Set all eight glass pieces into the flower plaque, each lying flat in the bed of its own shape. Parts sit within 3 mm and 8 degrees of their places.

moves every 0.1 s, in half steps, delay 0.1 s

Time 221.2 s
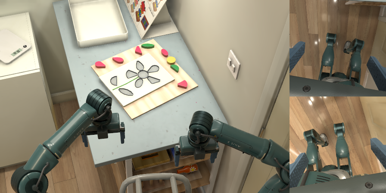C550 R545806432499600500599501511110e612771405 L468796444500600499599500511110e423760387

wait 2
B500502498
B501504496
B502506495
B503508494
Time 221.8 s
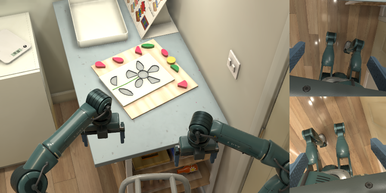C550 R544806432499600500599501510110e612771404 L468796444500600499599500510110e423760388

B503509492
B503511489
B503513487
B504515486
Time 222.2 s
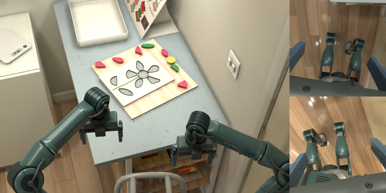C550 R542806432499600500600501507110e608771402 L466796447500600499600500507110e419760391

B505517485
B506519483
B506521481
B507522480
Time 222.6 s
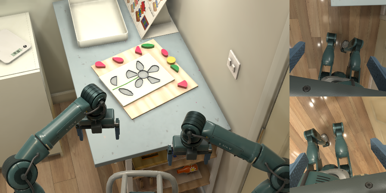C550 R539806432499600500600501503110e604771400 L463796450500600499600500503110e415760396

B507523479
B508525477
B508527476
B508528474
